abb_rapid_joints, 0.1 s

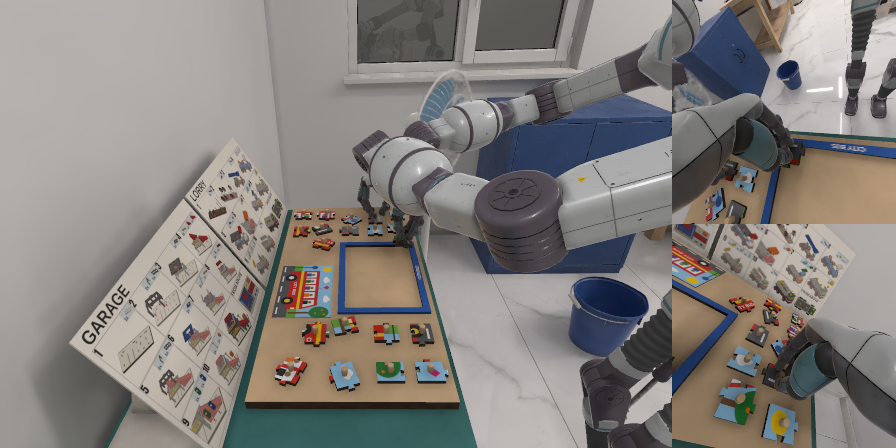R joints 46 58 -48 100 37 -54 41, 706 -370 858, 3 0 -100, 100 1 3, 11, tips 22 42 153, 34 73 155, 9 74 155. L joints 78 3 -79 66 91 -84 -79, 624 -203 878, 10 13 -99, 74 65 16, 0, tips 22 -48 153, 34 -70 155, 9 -66 154. Torso joints 538. Base. Camera 648 749 1451, 14 -86 -50, -99 -15 -3
T_ROB_R: MoveAbsJ [46.2,57.9,-47.9,100.4,37.1,-53.8,41.2], vmax, fine, tool0;
T_ROB_R: g_MoveTo 11.3;
T_ROB_R: Set_thumb [21.8,41.7,153.2];
T_ROB_R: Set_index [33.6,72.5,155.0];
T_ROB_R: Set_middle [9.1,74.1,154.5];
T_ROB_L: MoveAbsJ [78.1,2.7,-79.5,66.0,90.7,-83.7,-78.8], vmax, fine, tool0;
T_ROB_L: g_MoveTo 0.0;
T_ROB_L: Set_thumb [21.6,-48.2,153.0];
T_ROB_L: Set_index [33.9,-69.9,154.7];
T_ROB_L: Set_middle [9.1,-65.8,154.3];
Set_torso [538.5];
Set_base [0.0,0.0,0.0];

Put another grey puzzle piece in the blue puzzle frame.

T_ROB_R: MoveAbsJ [45.8,57.6,-47.9,99.8,36.5,-53.1,41.3], vmax, fine, tool0;
T_ROB_R: g_MoveTo 3.1;
T_ROB_R: Set_thumb [21.8,45.7,153.2];
T_ROB_R: Set_index [33.6,66.5,155.0];
T_ROB_R: Set_middle [9.1,69.1,154.5];
T_ROB_L: MoveAbsJ [77.6,2.3,-79.7,65.2,90.2,-83.4,-79.2], vmax, fine, tool0;
T_ROB_L: Set_thumb [22.3,-53.8,151.3];
T_ROB_L: Set_index [32.7,-67.1,153.7];
T_ROB_L: Set_middle [8.9,-64.6,152.8];
Set_base [0.2,-0.1,0.0];
